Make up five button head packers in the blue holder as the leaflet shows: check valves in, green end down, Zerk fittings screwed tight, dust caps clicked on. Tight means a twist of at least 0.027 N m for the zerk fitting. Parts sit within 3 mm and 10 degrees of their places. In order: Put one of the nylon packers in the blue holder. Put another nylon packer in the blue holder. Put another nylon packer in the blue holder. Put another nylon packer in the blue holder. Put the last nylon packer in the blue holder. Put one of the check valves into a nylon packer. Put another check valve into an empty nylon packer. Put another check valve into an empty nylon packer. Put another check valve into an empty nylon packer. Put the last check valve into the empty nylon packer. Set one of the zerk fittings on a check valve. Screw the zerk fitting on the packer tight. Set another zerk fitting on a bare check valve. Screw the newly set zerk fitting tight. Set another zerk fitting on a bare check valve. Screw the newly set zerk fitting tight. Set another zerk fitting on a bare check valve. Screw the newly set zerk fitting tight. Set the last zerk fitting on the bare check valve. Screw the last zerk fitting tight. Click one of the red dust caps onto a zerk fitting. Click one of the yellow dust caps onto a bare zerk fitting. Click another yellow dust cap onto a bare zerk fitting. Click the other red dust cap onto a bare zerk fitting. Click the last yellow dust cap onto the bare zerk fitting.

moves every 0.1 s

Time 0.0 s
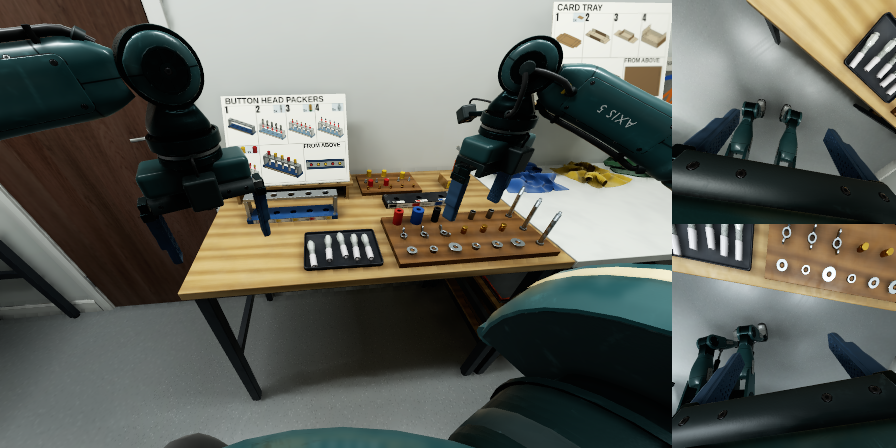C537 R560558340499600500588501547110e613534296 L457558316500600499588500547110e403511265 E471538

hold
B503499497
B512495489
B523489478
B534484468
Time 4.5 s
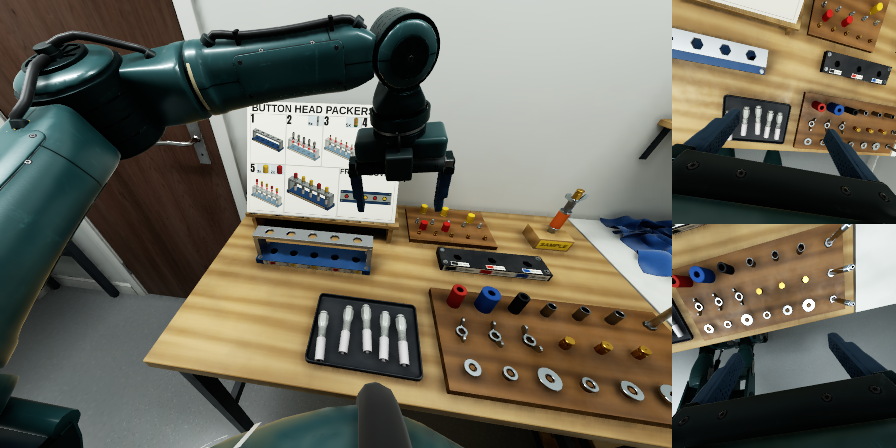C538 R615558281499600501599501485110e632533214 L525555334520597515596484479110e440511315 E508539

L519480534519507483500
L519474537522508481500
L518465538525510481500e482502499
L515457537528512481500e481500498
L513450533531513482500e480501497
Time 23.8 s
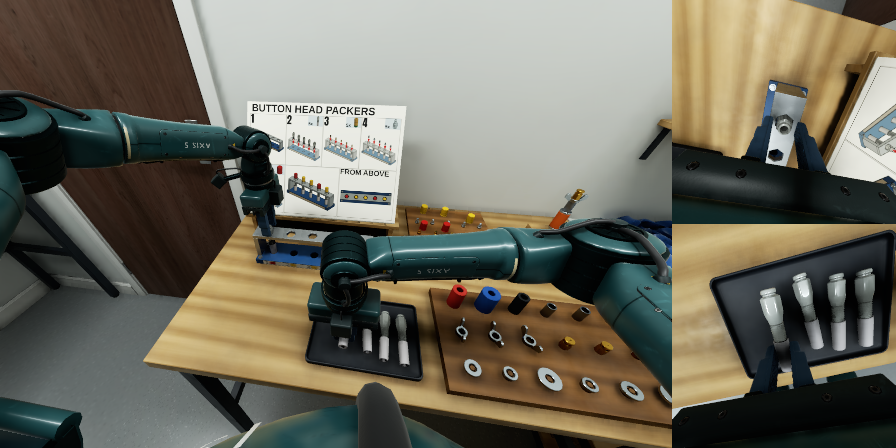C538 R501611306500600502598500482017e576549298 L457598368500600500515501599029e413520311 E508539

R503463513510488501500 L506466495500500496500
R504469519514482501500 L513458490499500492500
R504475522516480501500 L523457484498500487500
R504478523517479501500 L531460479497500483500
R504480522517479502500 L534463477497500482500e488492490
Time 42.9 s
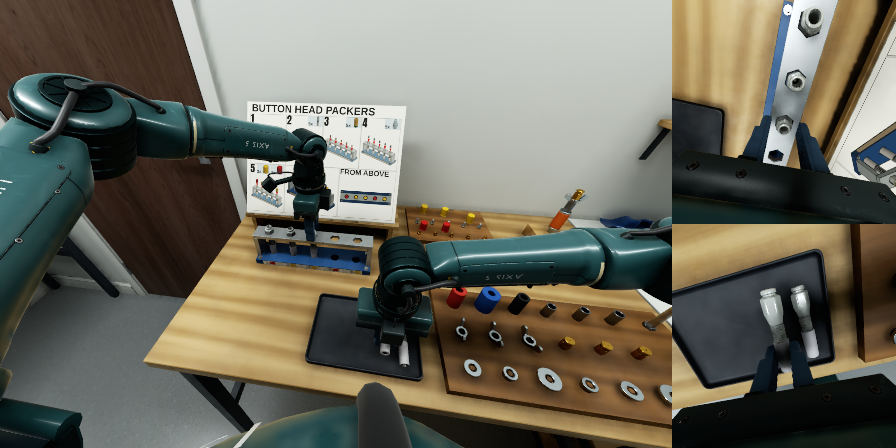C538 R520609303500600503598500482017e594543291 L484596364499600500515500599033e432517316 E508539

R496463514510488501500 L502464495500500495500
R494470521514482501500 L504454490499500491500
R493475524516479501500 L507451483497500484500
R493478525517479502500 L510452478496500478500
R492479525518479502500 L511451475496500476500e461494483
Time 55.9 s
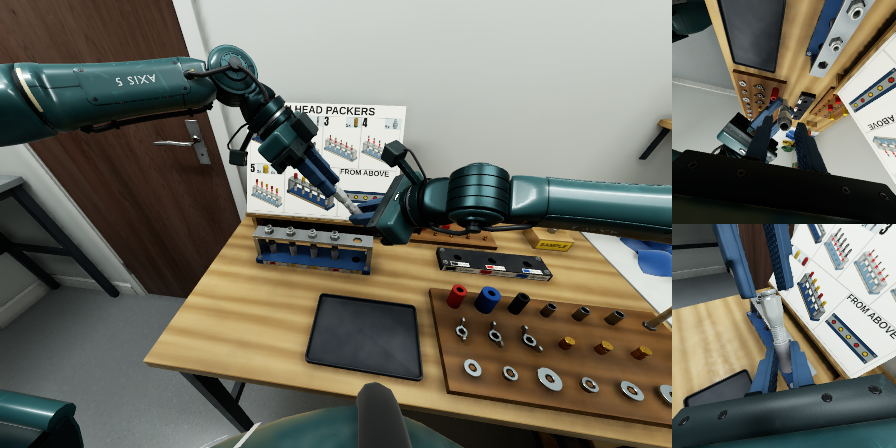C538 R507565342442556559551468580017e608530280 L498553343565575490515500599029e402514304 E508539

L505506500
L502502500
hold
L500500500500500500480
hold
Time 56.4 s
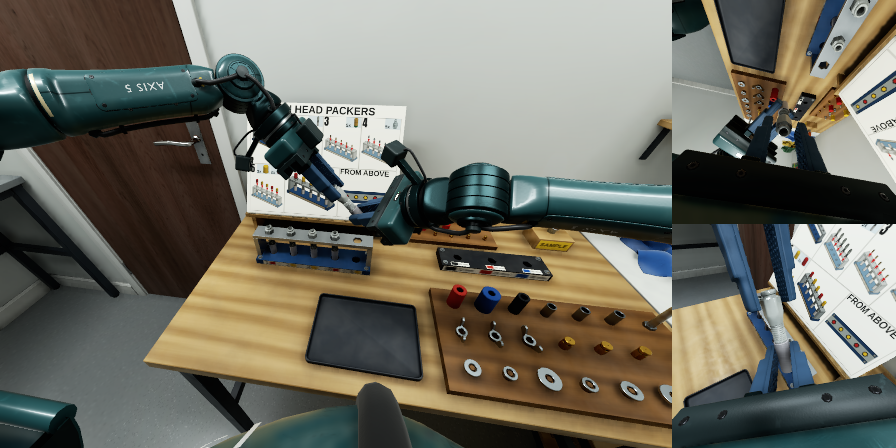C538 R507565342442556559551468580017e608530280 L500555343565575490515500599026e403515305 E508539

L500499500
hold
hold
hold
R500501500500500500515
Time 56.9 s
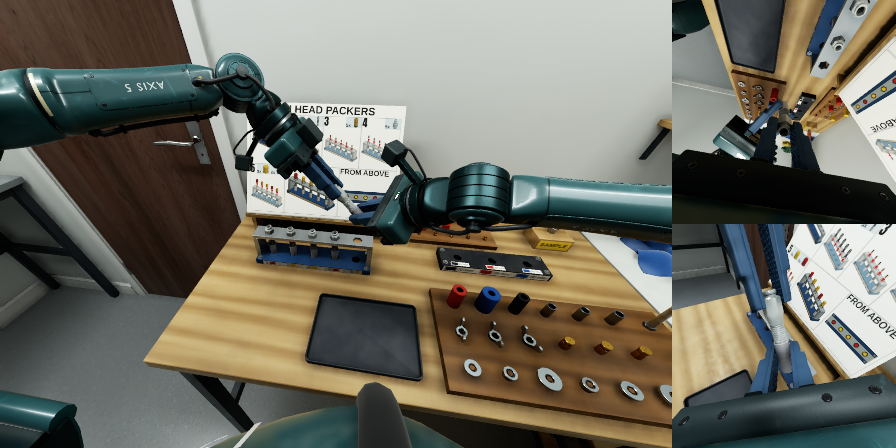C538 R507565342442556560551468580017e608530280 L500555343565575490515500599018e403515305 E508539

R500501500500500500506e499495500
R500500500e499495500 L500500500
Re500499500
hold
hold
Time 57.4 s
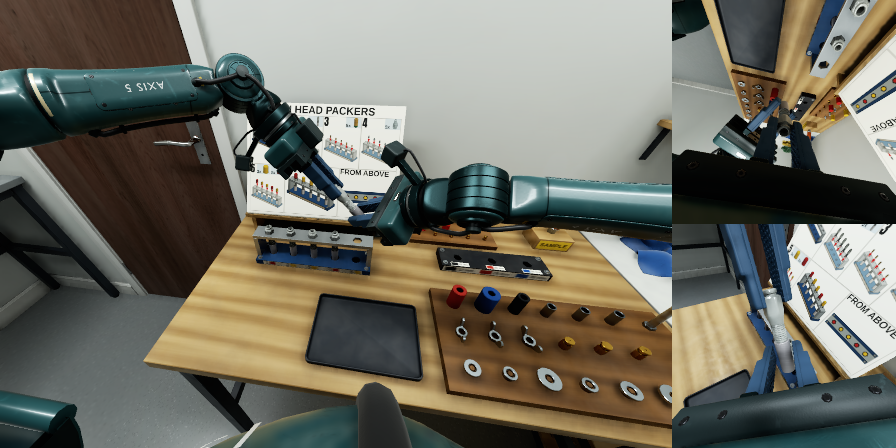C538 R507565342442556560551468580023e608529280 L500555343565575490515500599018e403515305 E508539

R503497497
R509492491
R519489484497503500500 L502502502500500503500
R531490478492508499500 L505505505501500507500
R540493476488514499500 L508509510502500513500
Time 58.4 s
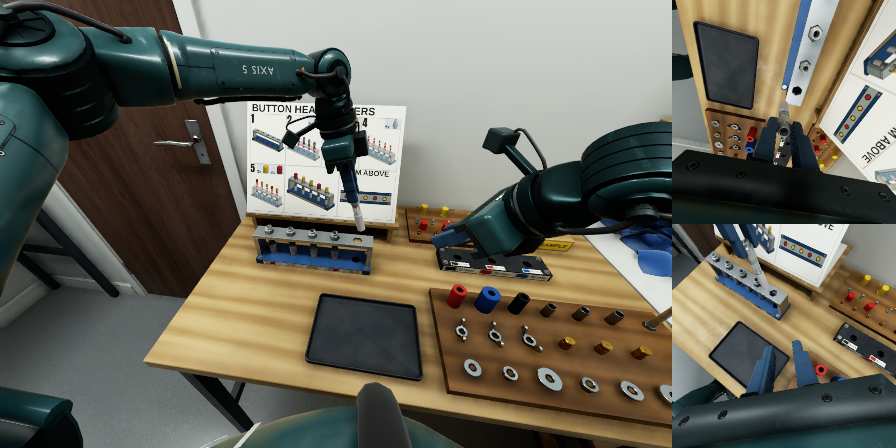C538 R542562320471580552582493557023e624523257 L508566355520598496515501599018e435505312 E508539

R546503473482521497500e511498474 L512513516504500521500
R546503473482520497500e510497473 L509509512503500515500
R546502472482520498500 L505505507502500509500
R545502473482520498500 L502503503
R545502472482521497500
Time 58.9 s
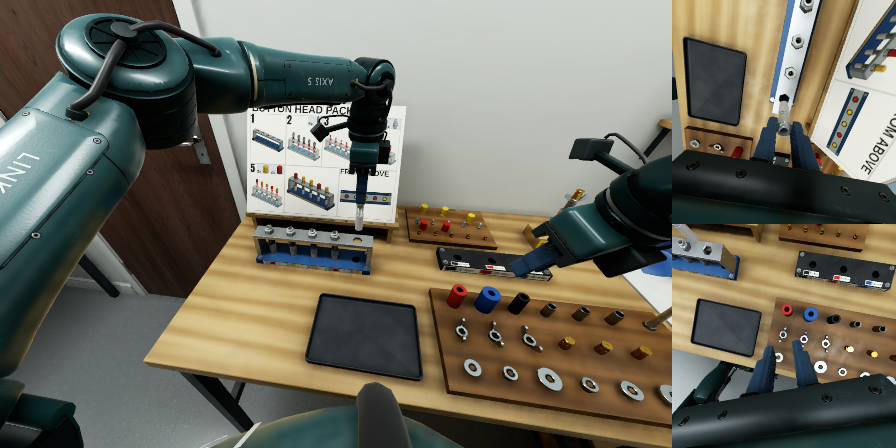C538 R568563305490595530597503522023e629524241 L512569360500600500515500599018e454508312 E508539

R544501472482521497500 L500500500
R543501473483520498500
R542501474483519498500
R534501478486515498500
R524500485490511498500
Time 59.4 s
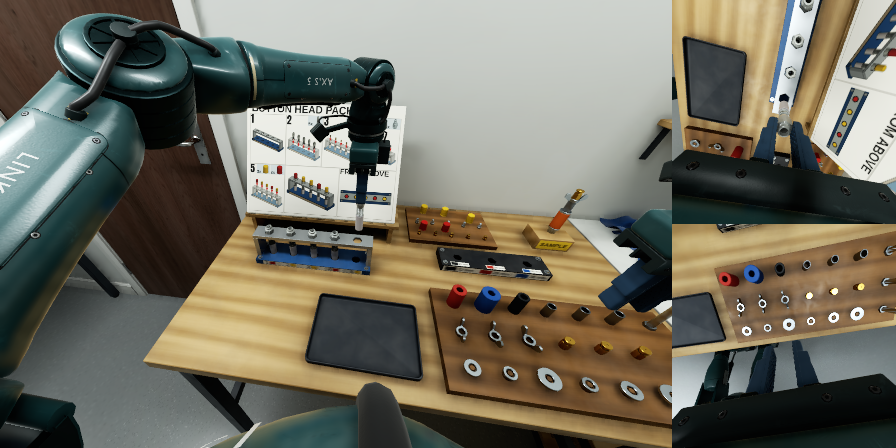C538 R588564291499600504599502489023e632528231 L512569360500600500515500599018e454508312 E508539

R514500491494507498500
R506500496497503499500
hold
hold
hold
hold
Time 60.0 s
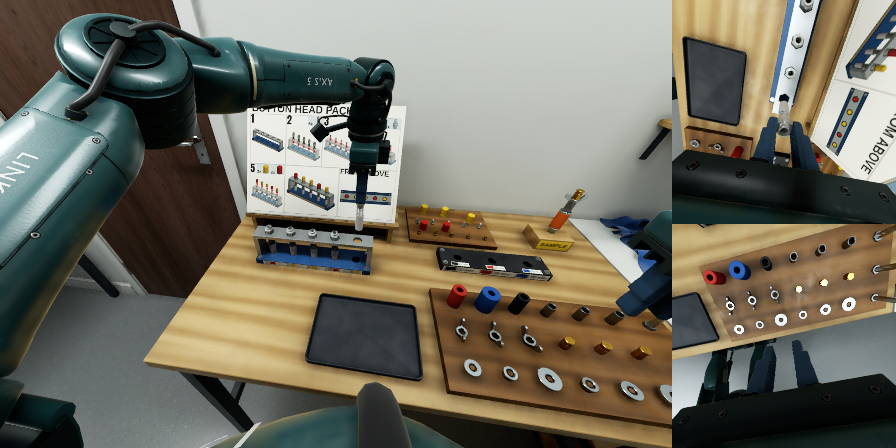C538 R591564289500600500599500485023e632529230 L512569360500600500515500599018e454508312 E508539

L500508500
L500515500500499501500
L500519500
L500519500
L500519500
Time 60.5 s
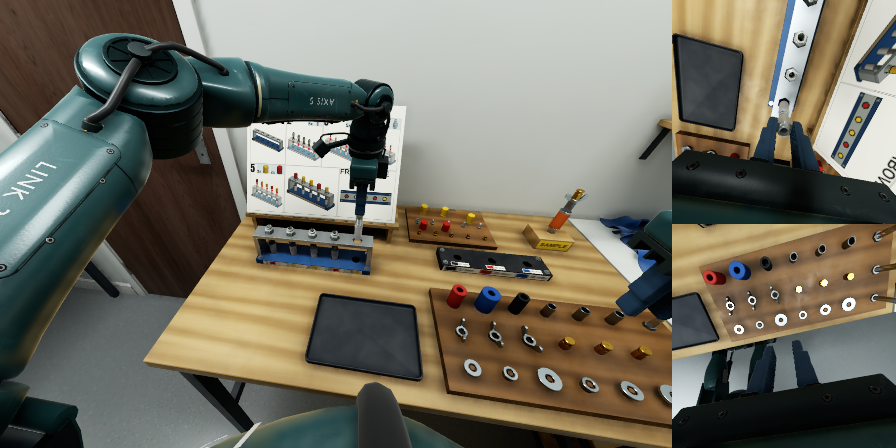C538 R591564289500600500599500485023e632529230 L512578360499600500514500599018e454511313 E508539

L500520500
L500524500
L500527501
L500528500
L500524500
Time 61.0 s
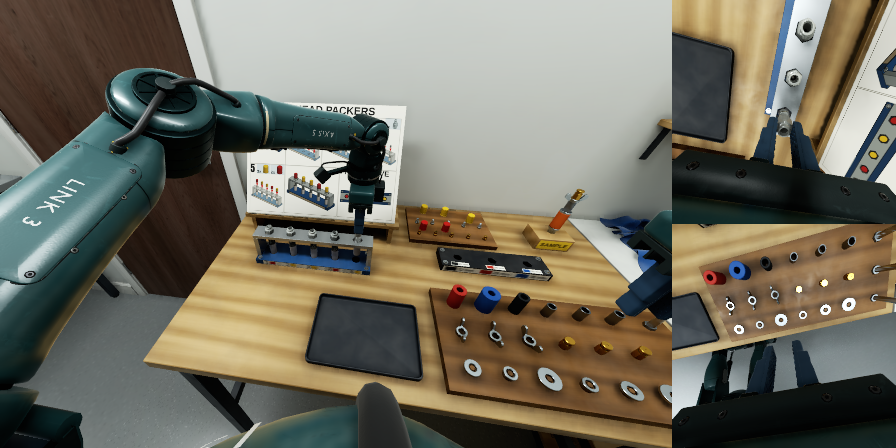C538 R591564289500600500599500485023e632529230 L512592360499600500514500599018e455517315 E508539

L500518500
L500513500
L500511500e503502500
L500510500
L500505500
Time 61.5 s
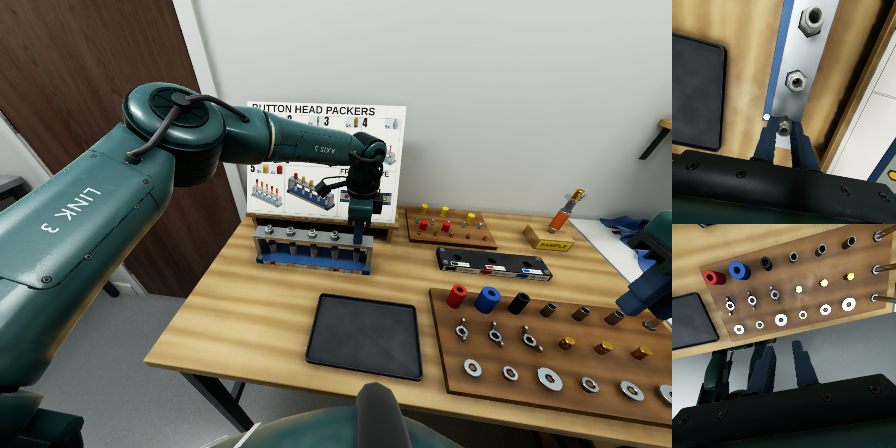C538 R591564289500600500599500485023e632529230 L512598360499600500514500599018e456520316 E508539

hold
hold
L500500500500500500515
L500500500500500500511
hold
hold
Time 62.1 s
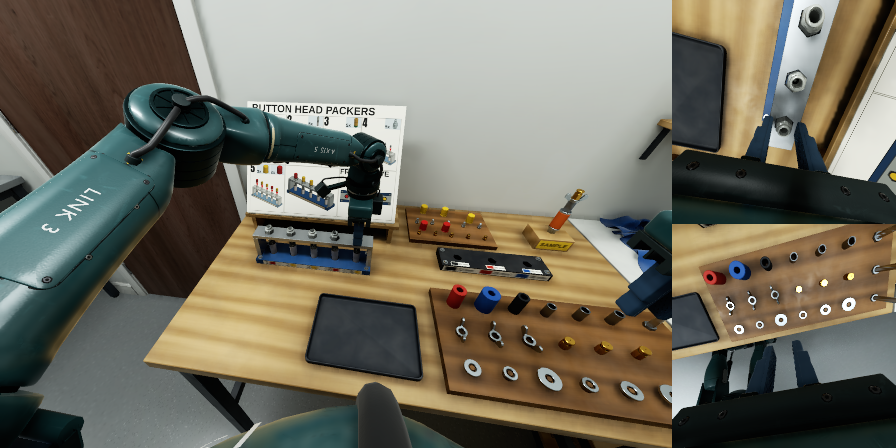C538 R591564289500600500599500485023e632529230 L512598360499600500514500599029e456520316 E508539

L500494500
L500484500
L493473496
L481465490
L468469483
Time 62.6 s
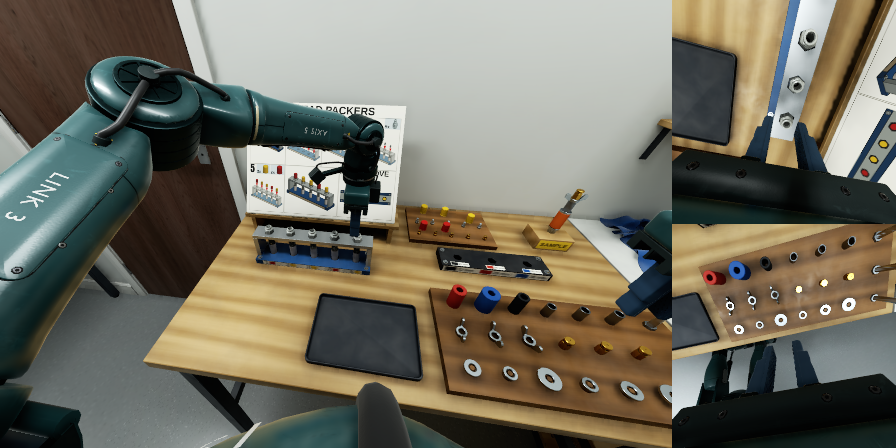C538 R591564289500600500599500485023e632529230 L508588358499600500514500599029e450513315 E508539

L458478478
L453485475
L452488474e450479483
L452488473
L452488474
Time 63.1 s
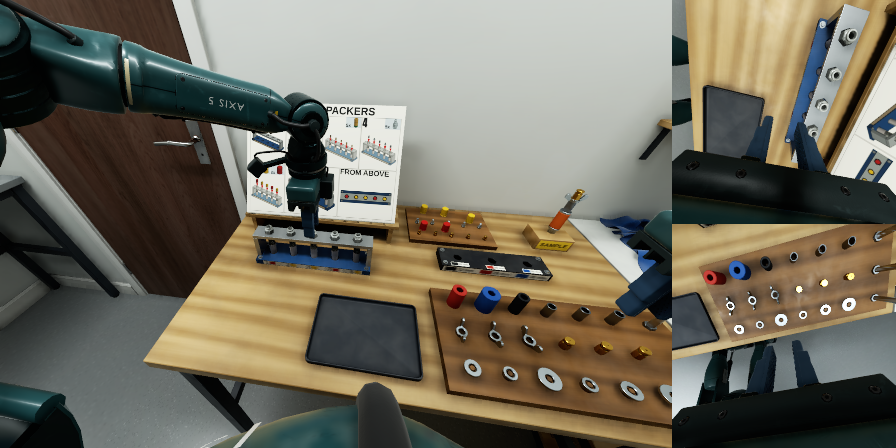C538 R591564289500600500599500485023e632529230 L486579346500600501514500599029e422501307 E508539

L453489474e450498477
L451488474499501501500e447505475
L452488474e449509472
L452488474e449516469
L452488474500500500500e452520466
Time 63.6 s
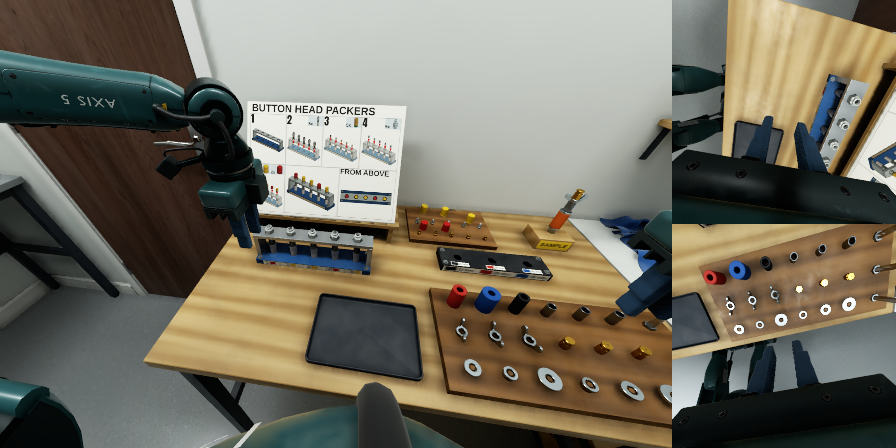C538 R591564289500600500599500485023e632529230 L458571330500600500515500599029e394504293 E508539

L451488474
L452488474
L453488475
L459490479
L469493484
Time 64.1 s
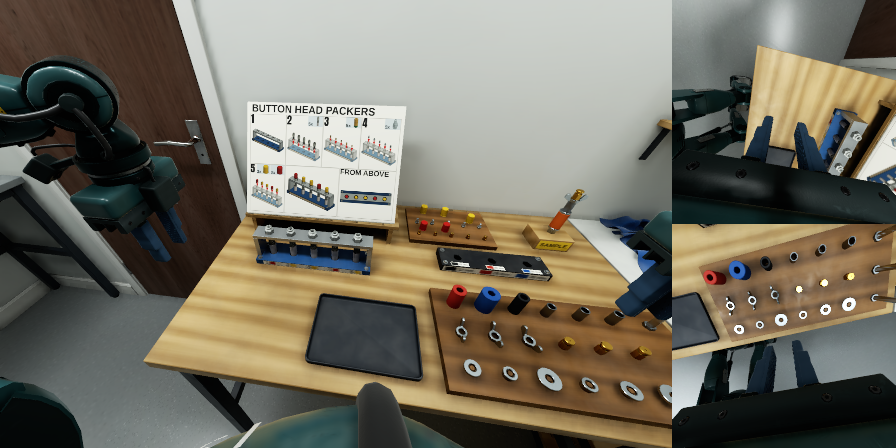C538 R591564289500600500599500485023e632529230 L432565317501600501515499599029e373518272 E508539

L481496490
L492498496
L498500499
hold
hold
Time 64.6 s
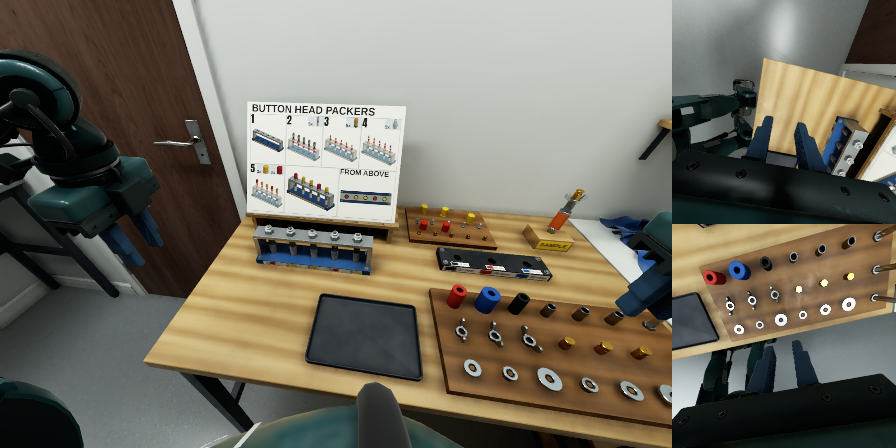C538 R591564289500600500599500485023e632529230 L427564315500600500515500599029e370522268 E508539

B501500504
B503499515
B506497530
B510495545
B512495556
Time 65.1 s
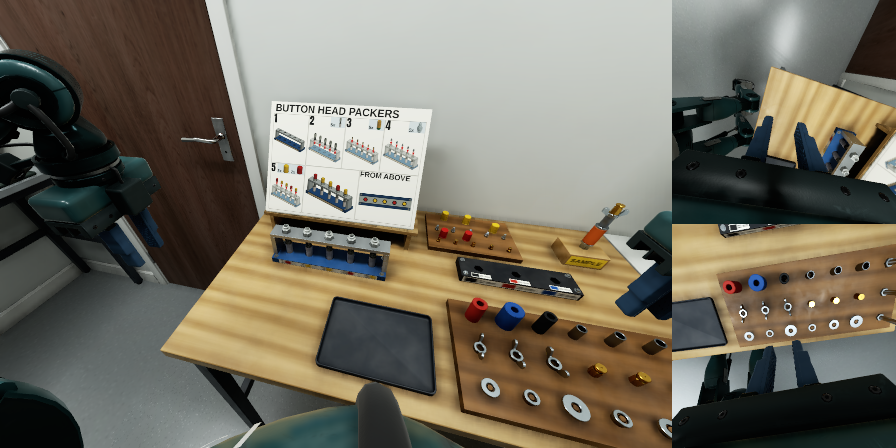C538 R591564289500600500599500485023e632529226 L427564315500600500515500599029e371522270 E508539

B514495564
B515494569
B515494569
B514494566
B512495558
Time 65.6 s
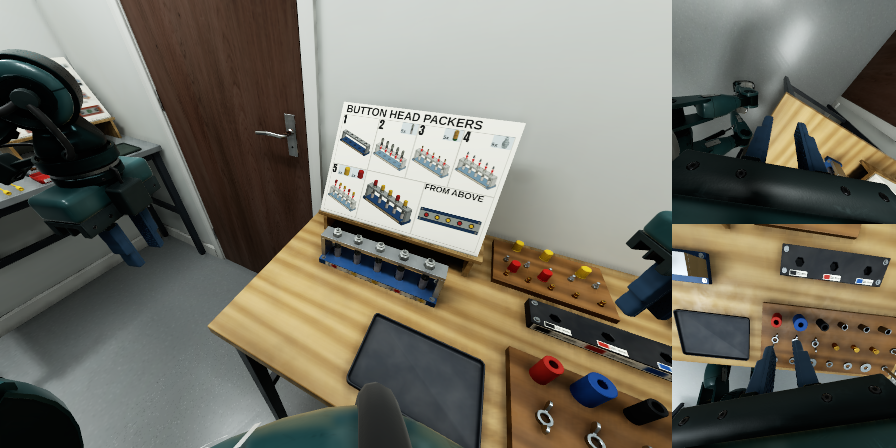C538 R591564289500600500599500485023e632529226 L427564315500600500515500599029e371522270 E508539

B509496546
B507497534
B504498518
hold
hold
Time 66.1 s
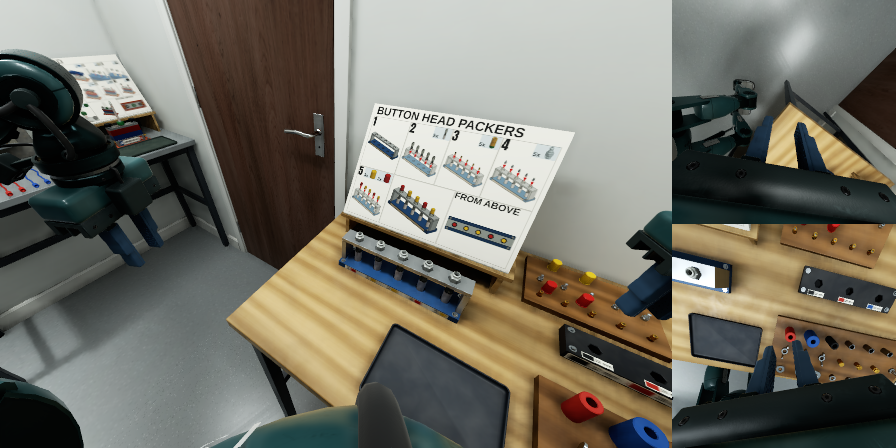C538 R591564289500600500599500485023e632529230 L427564315500600500515500599029e370522268 E508539

hold
hold
hold
E492500
E468500
E435500
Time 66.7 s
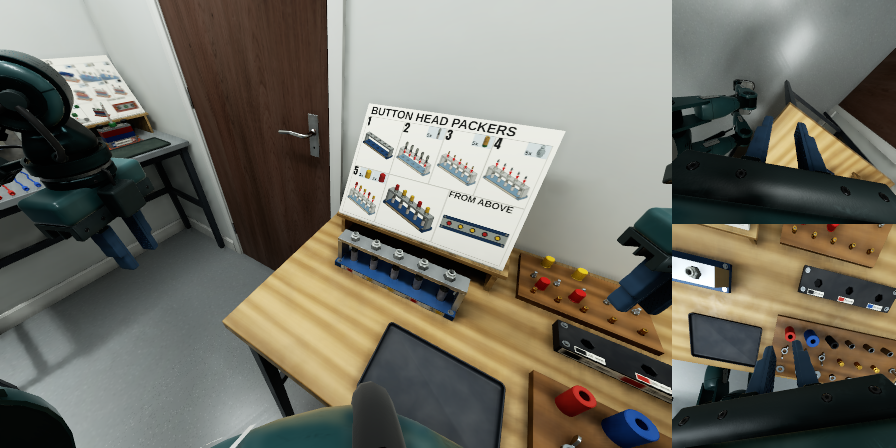C538 R588564293500600500599500489023e632529235 L424564312500600500511500599029e369522263 E506539

E405500
E389500
E390500
E411500
E444500
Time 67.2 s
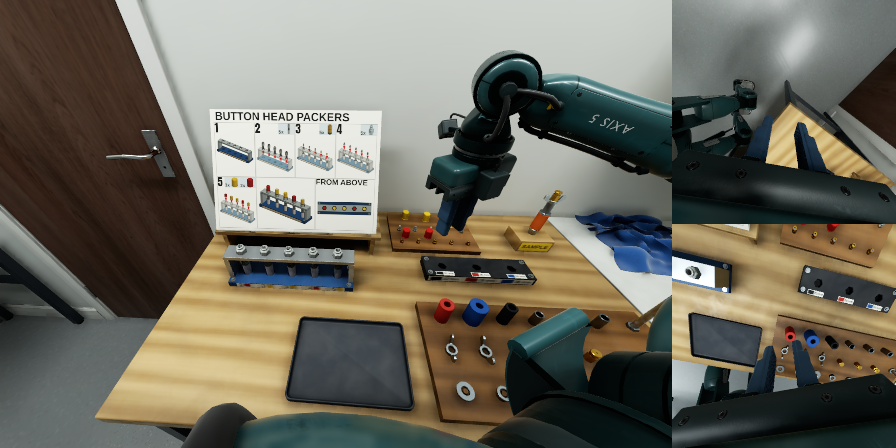C538 R547564328500600500593500537023e612529297 L393564267500600500463500593029e367522198 E478539

hold
hold
hold
hold
hold
hold
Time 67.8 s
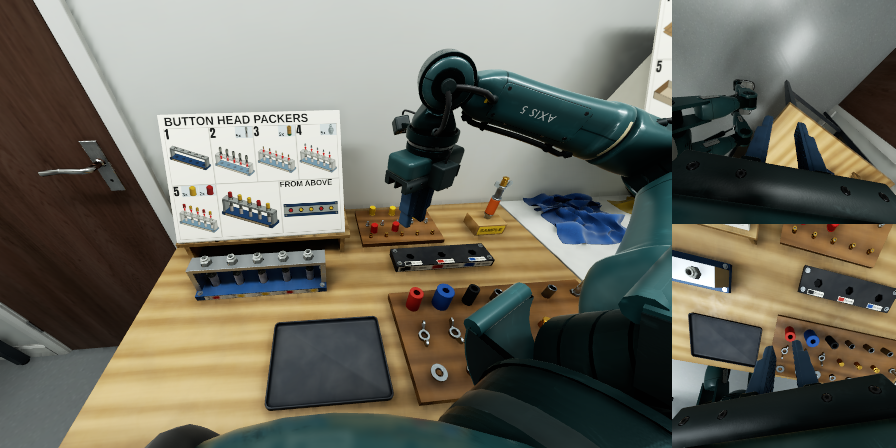C538 R532564334500600500587500550023e601529313 L389564252500600500450500587029e373522180 E470539

R499505506500503500500
R498511514500507500500
R496520524500511500500
R494526533500516500493
R493531540501521500500
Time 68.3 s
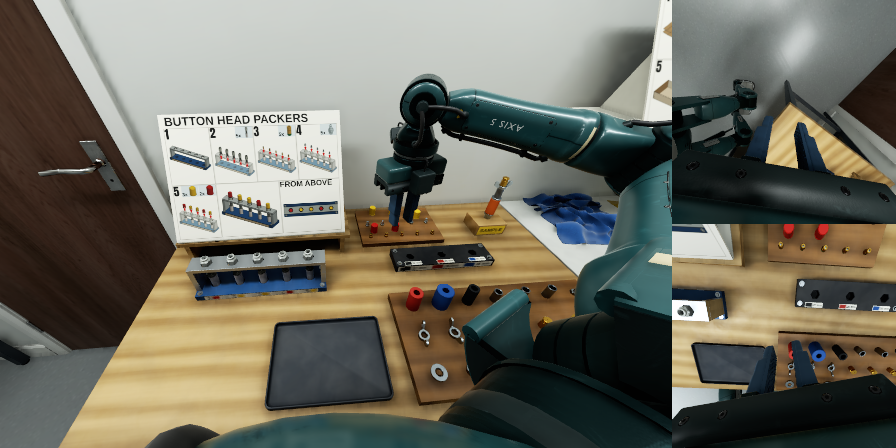C538 R530573346500600499595501531017e599530316 L389564252500600500450500587029e373522180 E470539

R493535545501525500500
R493536546501526500500
R493536545501527500500e478502517
R492535545502527500500e474500518
R493534544502526499500e472504518
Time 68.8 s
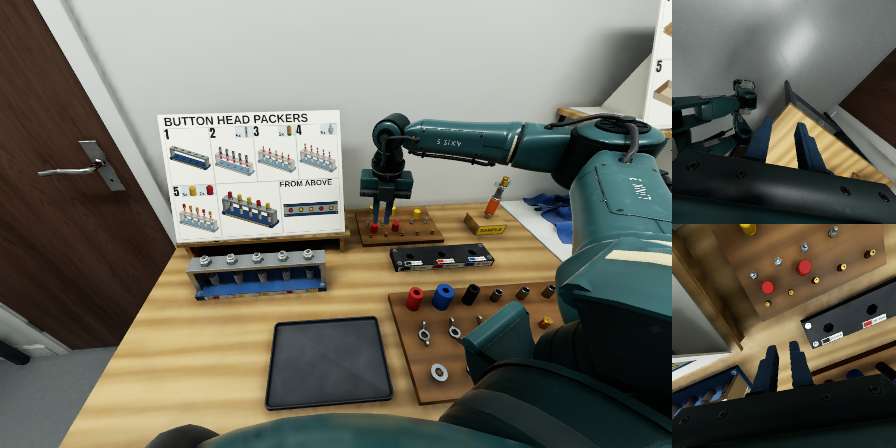C538 R525593371500600499598500481016e587531325 L389564252500600500450500587029e373522180 E470539

R494532538501523500500
R496530528501518500500
R498525516502512500500
R499519507502507500500
R499510502
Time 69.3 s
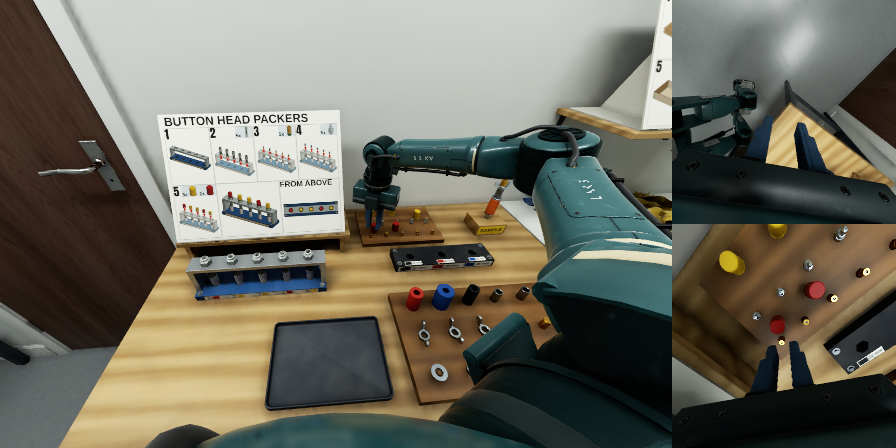C538 R524607381501600500590499457016e577535331 L389564252500600500450500587029e373522180 E470539

R499503501500501501500
hold
R500499500500500500500
R500501499
R500508500
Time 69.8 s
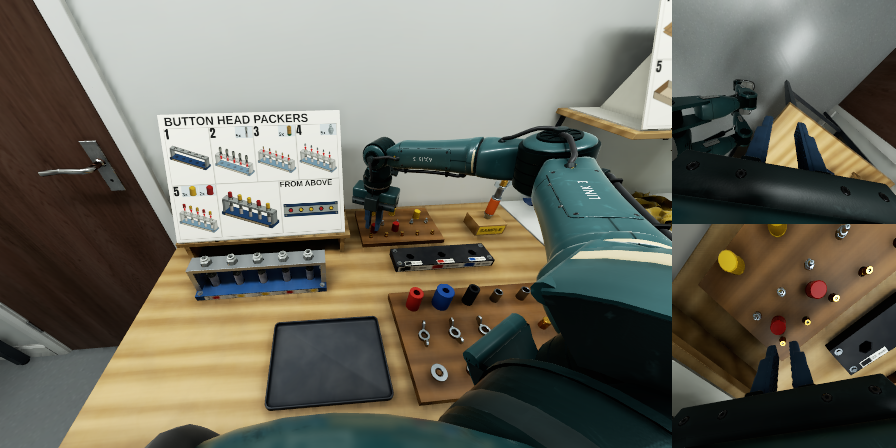C538 R524608381500600500590500457016e577536331 L389564252500600500450500587029e373522180 E470539

R499514500
R499516500
R499513500
R500508499
R500503500
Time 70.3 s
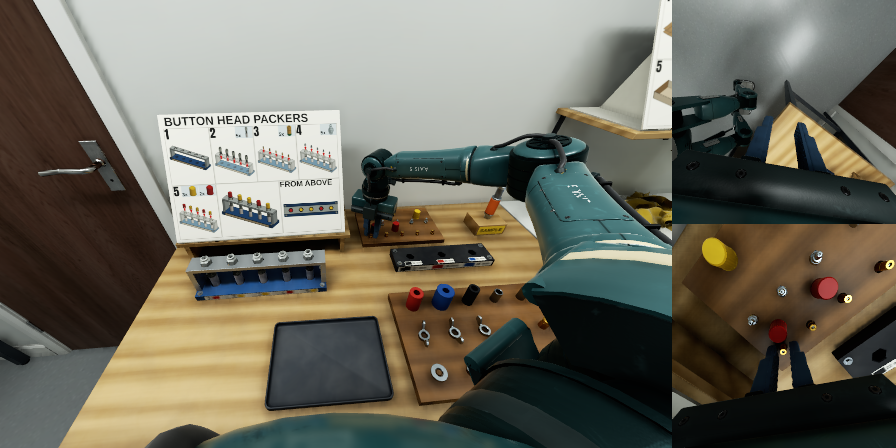C538 R523614381500600500590500457016e576538332 L389564252500600500450500587029e373522180 E470539

hold
R500500500500500500491
hold
hold
hold
hold
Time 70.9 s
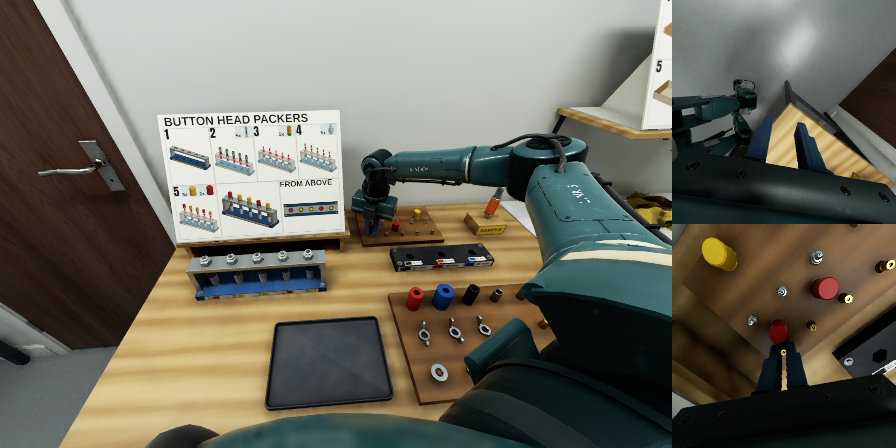C538 R523614381500600500590500457008e576538332 L389564252500600500450500587029e373522180 E470539

R500500500500500500497
hold
hold
R500490500
R499479498
R496470491
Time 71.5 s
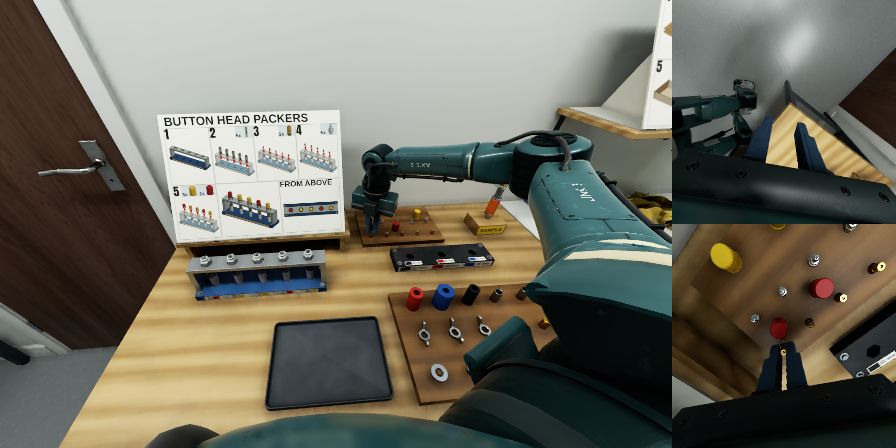C538 R523610381500600500590500457007e577537331 L389564252500600500450500587029e373522180 E470539

R491468480
R485473464e511487494
R479479452e509490495
R472480450e500490499
R465479455
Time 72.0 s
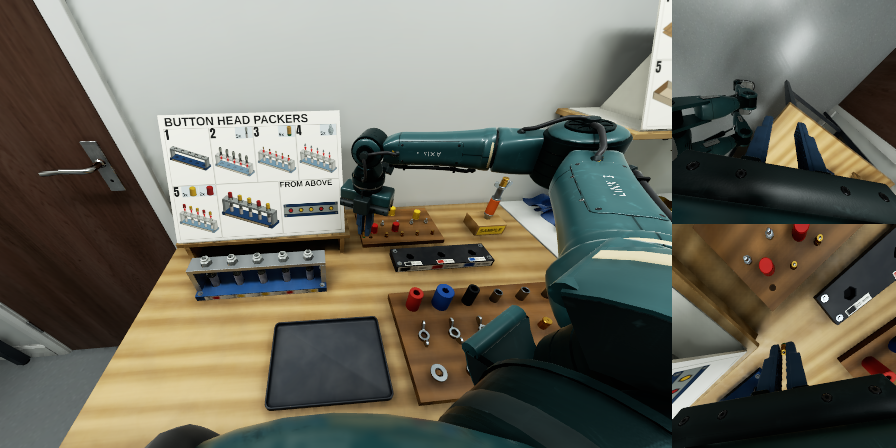C538 R514595361500600501590500457007e581531329 L389564252500600500450500587029e373522180 E470539

R457479465
R449479474
R444485481500500500500
R440491484e447488512
R439496487
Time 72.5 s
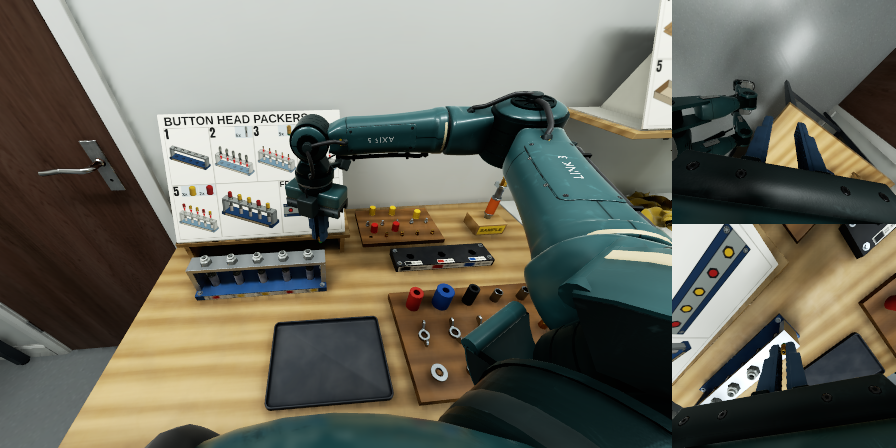C538 R486586347501600500590499457007e560525336 L389564252500600500450500587029e373522180 E470539

R438498490
R439501492501500501500
R438502493
R438502495
R438503496
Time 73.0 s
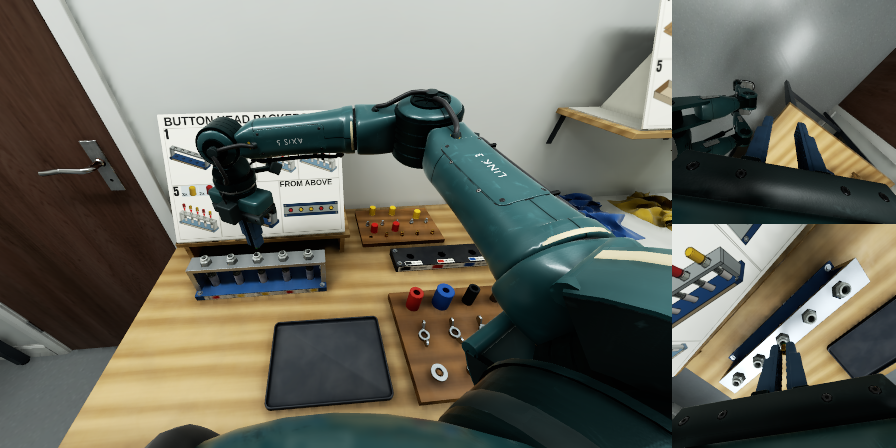C538 R452586342501600500590499457007e526525335 L389564252500600500450500587029e373522180 E470539

R443503498501500501500
R451502499
R462501500
R474500500
R487500501
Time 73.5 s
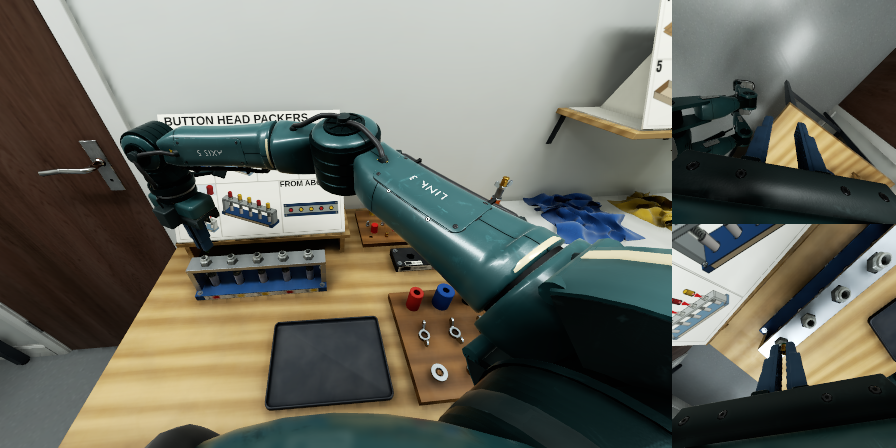C538 R428588341501600499590499457007e501529324 L389564252500600500450500587029e373522180 E470539

hold
hold
hold
hold
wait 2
R500500501
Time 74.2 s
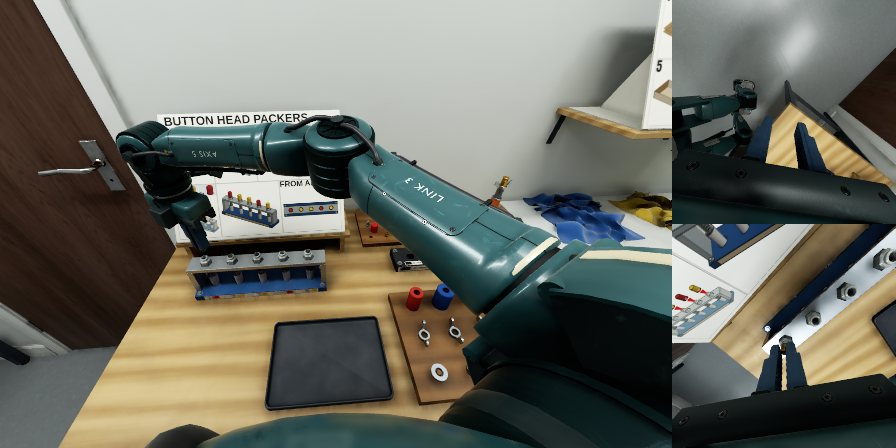C538 R427588341500600500590500457007e500529324 L389564252500600500450500587029e373522180 E470539

hold
hold
hold
R499503496
R498507492
R498510494
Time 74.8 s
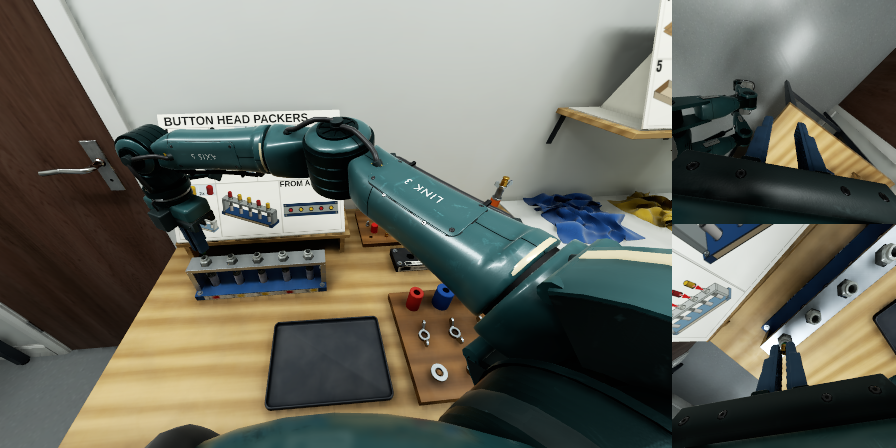C538 R427589340500600500590500457007e500530323 L389564252500600500450500587029e373522180 E470539

R499511498
R500511499
R500509500
R500505500
R500502500
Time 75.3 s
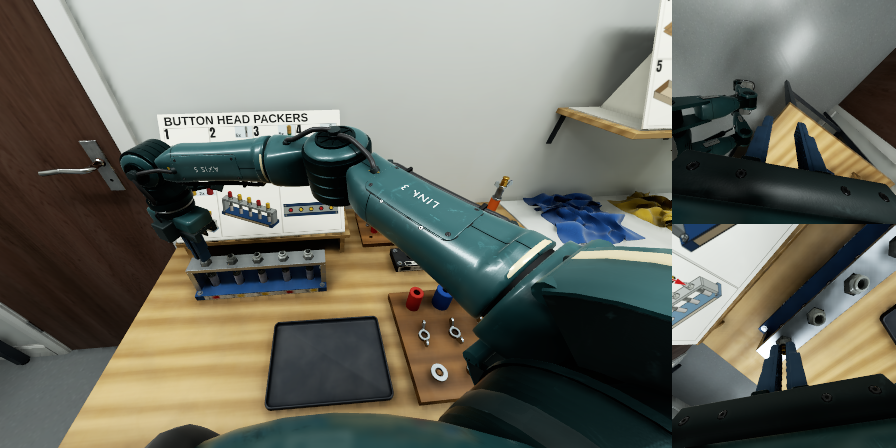C538 R426594339500600500590500456007e500533324 L389564252500600500450500587029e373522180 E470539

hold
hold
R500500500500500500506
hold
hold
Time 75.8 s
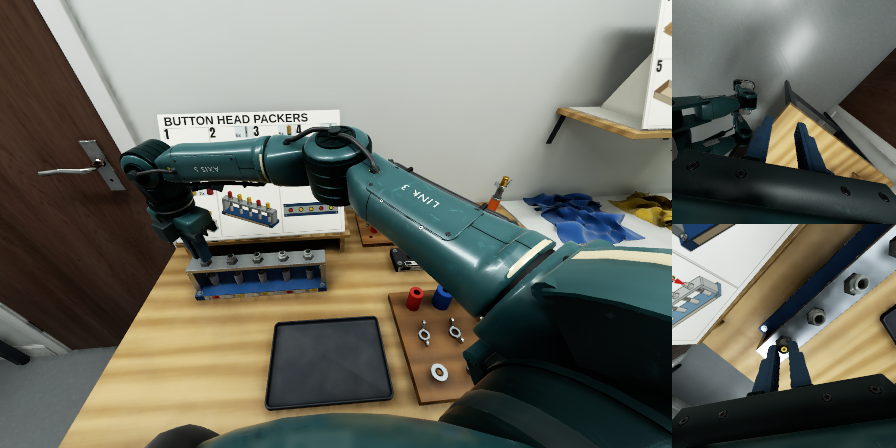C538 R426594339500600500590500457013e500533324 L389564252500600500450500587029e373522180 E470539

hold
R501499500500500500503
R504492500
R511484500
R530487499
